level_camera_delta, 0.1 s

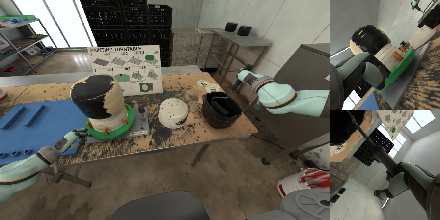R 363 234 452, 52 9 85, -84 -14 53, 9, tips 13 12 105, 16 34 55, 5 33 54. L -316 438 243, 34 71 62, -34 71 -62, 0, tips 18 -37 67, 15 -40 104, 5 -36 62. Base. Head -11 40. Camera 1362, 2 74 67, 100 -2 0

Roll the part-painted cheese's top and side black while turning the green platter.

R500493500500500500503t500500500i500503498m501503498 L501505501500500500500t501500501i500500501m500500500 B500500500
